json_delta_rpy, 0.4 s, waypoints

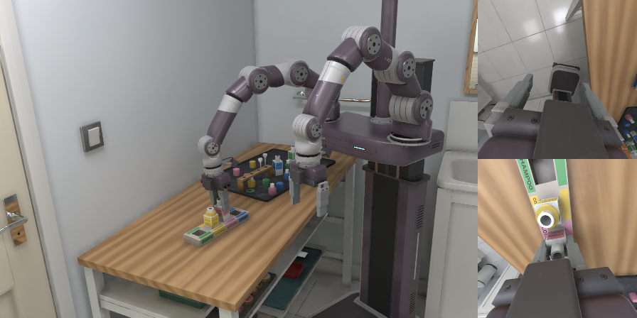R 520 -228 82, -9 7 -99, 24 -97 -9, 36. L 482 173 212, 0 0 -100, 0 -100 0, 94. Base. Camera 1270 996 742, -53 -78 -32, -81 58 -5

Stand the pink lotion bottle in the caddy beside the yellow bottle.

{"right": {"position": {"x": -0.4, "y": 1.7, "z": -3.3}, "rotation": {"roll": -1.3, "pitch": -1.3, "yaw": 0.0}, "grip": 0.33}, "left": {"position": {"x": -0.1, "y": -1.0, "z": 0.2}, "rotation": {"roll": 0.0, "pitch": -0.1, "yaw": 0.0}}, "base": {"forward": 0.0, "left": 0.1, "turn_left": 0.0}}
